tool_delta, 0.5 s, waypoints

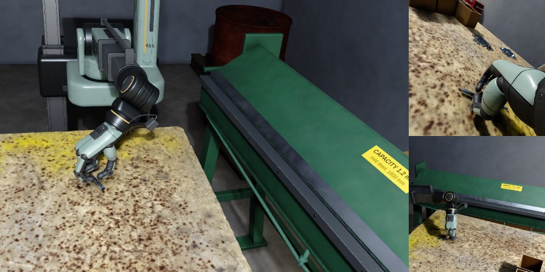R -190 638 867, -2 99 -10, -82 -7 -57, 2, tips 17 34 106, 19 56 108, 6 45 62, -10 43 56. Camera 1544, 5 49 87, 99 -10 0

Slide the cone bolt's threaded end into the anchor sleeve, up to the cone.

R461512482500500500509t500495500i499508499m500499510r500497509
